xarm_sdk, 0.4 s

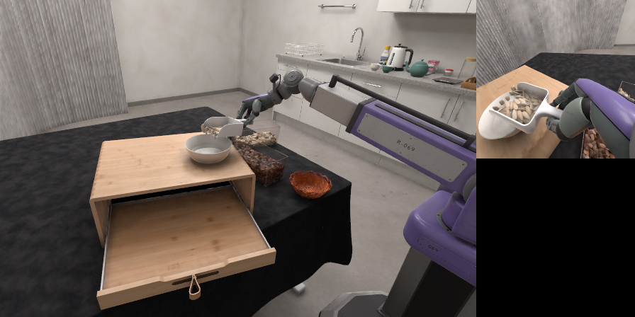R 302 -656 256, 68 18 -71, 17 -98 -9, 12, tips 15 33 121, 23 62 123, 6 57 122, -8 29 64, -17 31 57. Camera 849 60 594, -53 -70 -47, -81 58 4
arm.set_servo_cartesian([302.4, -655.5, 255.8, -172.9, -44.5, 4.7])
arm.set_gripper_position(112)
arm.move_thumb(14.9, 32.5, 121.0)
arm.move_index(23.2, 62.5, 122.7)
arm.move_middle(6.1, 57.1, 122.4)
arm.move_ring(-8.1, 28.7, 63.8)
arm.move_little(-17.3, 31.3, 56.5)

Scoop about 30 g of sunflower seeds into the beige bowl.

arm.set_servo_cartesian([307.1, -656.3, 275.5, -173.8, -30.8, 7.0])
arm.set_gripper_position(0)
arm.move_thumb(16.7, 49.6, 114.0)
arm.move_index(21.9, 51.9, 120.2)
arm.move_middle(6.2, 50.7, 119.8)
arm.move_ring(-8.1, 28.9, 63.2)
arm.move_little(-16.5, 31.3, 57.4)
